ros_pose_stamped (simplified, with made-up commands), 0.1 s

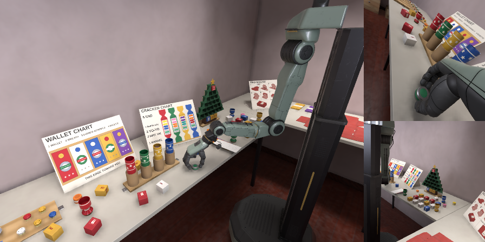R 464 346 23, 0 0 -100, 83 56 0, 43, tips 19 25 149, 31 87 150, 8 88 149, -13 48 79. Base. Camera 58 1152 727, 47 -78 -42, -86 -51 -2
pose: {position: {x: 0.4644, y: 0.3462, z: 0.0232}, orientation: {x: -0.469, y: -0.883, z: -0.001, w: 0.001}}
gripper: {position: 0.0430}
thumb: {thumb_x: 0.0191, thumb_y: 0.0253, thumb_z: 0.1488}
index: {index_x: 0.0306, index_y: 0.0871, index_z: 0.1497}
middle: {middle_x: 0.0083, middle_y: 0.0876, middle_z: 0.1494}
ring: {ring_x: -0.0134, ring_y: 0.0484, ring_z: 0.0793}
base: {forward: 0.0000, left: 0.0000, turn_left: 0.000}

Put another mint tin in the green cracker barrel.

gripper: {position: 0.0353}
thumb: {thumb_x: 0.0191, thumb_y: 0.0297, thumb_z: 0.1488}
index: {index_x: 0.0306, index_y: 0.0832, index_z: 0.1497}
middle: {middle_x: 0.0083, middle_y: 0.0837, middle_z: 0.1494}
ring: {ring_x: -0.0135, ring_y: 0.0489, ring_z: 0.0798}
base: {forward: 0.0001, left: 0.0000, turn_left: 0.000}
